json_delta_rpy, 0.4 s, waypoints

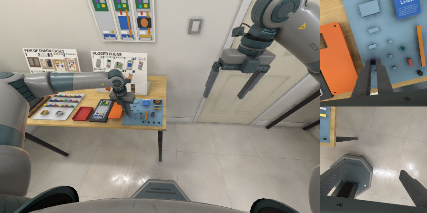R 467 -235 1088, 0 0 -100, 0 -100 0, 128. L 555 234 828, 0 0 -100, -12 -99 0, 12. Base. Camera 134 4 1378, 66 3 -75, 5 -100 0

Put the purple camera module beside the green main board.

{"right": {"position": {"x": -0.1, "y": -0.2, "z": 0.0}}, "left": {"position": {"x": 21.7, "y": 49.3, "z": 34.6}, "rotation": {"roll": 0.1, "pitch": -0.2, "yaw": 2.0}, "grip": 0.08}, "base": {"forward": 0.0, "left": 0.1, "turn_left": 0.0}}
